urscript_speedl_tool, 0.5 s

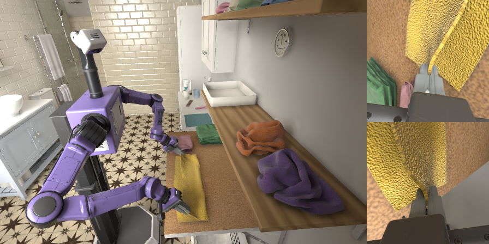R -13 732 546, 67 74 4, 74 -67 5, 6. L -37 733 957, 67 74 4, -74 67 -4, 3. Base. Camera 1647, -2 47 88, 100 3 0

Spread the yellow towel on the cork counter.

speedl(in_tool([-0.001, -0.054, 0.000, -0.09, 0.00, 0.01]), a=5) # right
rq_move(242) # right
speedl(in_tool([-0.005, 0.055, 0.000, 0.08, 0.00, 0.00]), a=5) # left
rq_move(254) # left
set_base([0.000, 0.000, 0.000])
